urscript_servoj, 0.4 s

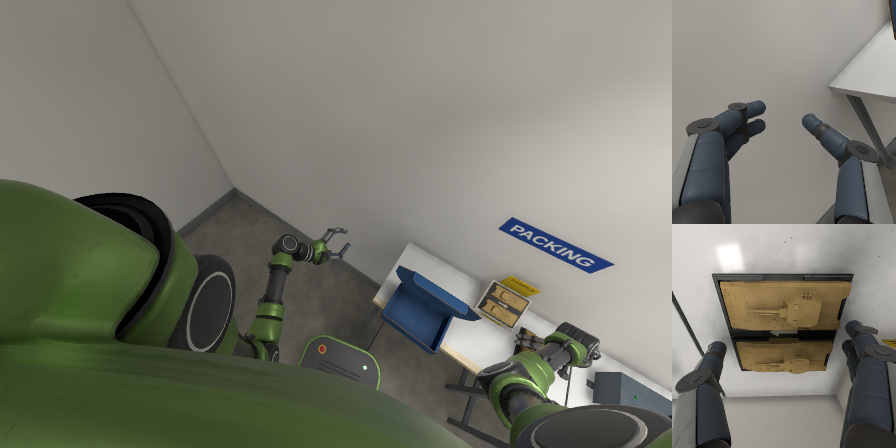R joints 50 19 57 -35 -50 -110, 404 -659 27, 11 -1 -99, 18 98 1, 126, tips 0 -75 145, 12 74 146, -12 74 147. L joints 17 -14 101 55 -84 -33, 500 139 200, 81 -57 -15, -49 -50 -71, 40, tips 0 29 146, 12 -28 146, -12 -28 146. Torso joints 812. Base. Camera 98 22 964, 50 19 -84, 35 -94 0
servoj([0.8657, 0.3337, 0.9899, -0.6063, -0.8813, -1.9239]) # right
rq_move(0) # right
set_thumb([0.000, -0.075, 0.145]) # right
set_index([0.012, 0.074, 0.146]) # right
set_middle([-0.012, 0.074, 0.147]) # right
servoj([0.2953, -0.2439, 1.7599, 0.9648, -1.4737, -0.5745]) # left
rq_move(174) # left
set_thumb([0.000, 0.029, 0.146]) # left
set_index([0.012, -0.028, 0.146]) # left
set_middle([-0.012, -0.028, 0.146]) # left
set_torso([0.812])
set_base([0.000, 0.000, 0.0000])

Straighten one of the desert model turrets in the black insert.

servoj([0.8650, 0.3463, 0.9433, -0.6246, -0.8521, -1.8952]) # right
set_thumb([0.000, -0.070, 0.145]) # right
set_index([0.012, 0.069, 0.146]) # right
set_middle([-0.012, 0.070, 0.146]) # right
set_base([0.000, 0.000, 0.0003])
